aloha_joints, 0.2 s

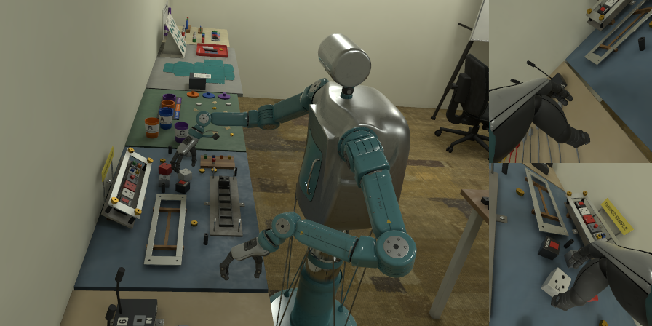R joints 42 38 -27 61 71 -61 -46, 570 -348 62, 0 0 -100, 76 65 0, 73, tips 15 3 124, 21 91 125, 4 90 125. L joints -16 66 0 129 35 -58 43, 381 359 122, 0 0 -100, -100 1 0, 73, tips 15 -3 124, 21 -91 126, 4 -91 125. Torso joints 348. Base. Camera 530 1299 1023, -11 -87 -49, -99 8 9
[-0.276, 1.160, -0.003, 2.258, 0.605, -1.012, 0.743, 0.76, 0.015, -0.003, 0.124, 0.021, -0.091, 0.126, 0.004, -0.091, 0.125, 0.738, 0.657, -0.473, 1.071, 1.244, -1.057, -0.809, 0.76, 0.015, 0.003, 0.124, 0.021, 0.091, 0.125, 0.004, 0.090, 0.125, 0.348, 0.000, 0.000, 0.000]

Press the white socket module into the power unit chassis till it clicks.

[-0.276, 1.160, -0.003, 2.257, 0.606, -1.011, 0.743, 0.76, 0.016, -0.003, 0.124, 0.021, -0.091, 0.126, 0.004, -0.090, 0.125, 0.735, 0.659, -0.473, 1.077, 1.240, -1.054, -0.806, 0.76, 0.015, 0.003, 0.124, 0.021, 0.091, 0.125, 0.004, 0.090, 0.125, 0.348, 0.000, 0.000, 0.000]
